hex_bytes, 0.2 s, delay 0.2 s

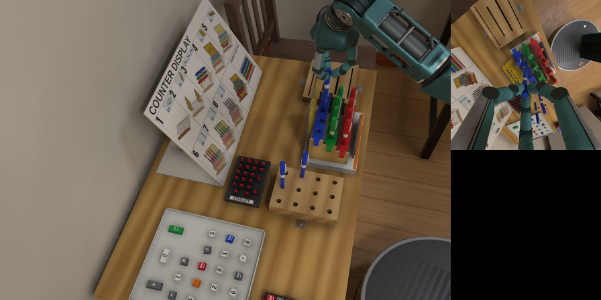R 162 695 684, 0 100 0, 24 0 -97, 7, tips 0 -12 152, 10 6 151, -10 6 152. Base. Camera 936, -9 82 57, 99 11 0

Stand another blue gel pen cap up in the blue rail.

8007FE805800800800F888008008007F38007FF7F3800800800800800
